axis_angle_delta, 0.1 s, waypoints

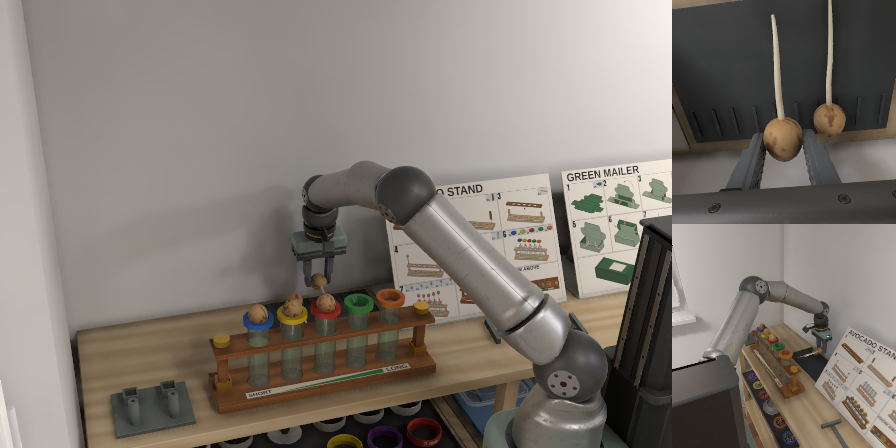R 277 -588 75, -3 -12 -99, 100 -2 -3, 35. Base. Camera 765 865 985, -30 -84 -45, -95 33 3

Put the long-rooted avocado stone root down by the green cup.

position: 0.4 4.1 8.0; rotation: -0.93 0.24 -0.28 16.5; gripper: 3.1
base: 0.0 0.0 0.0
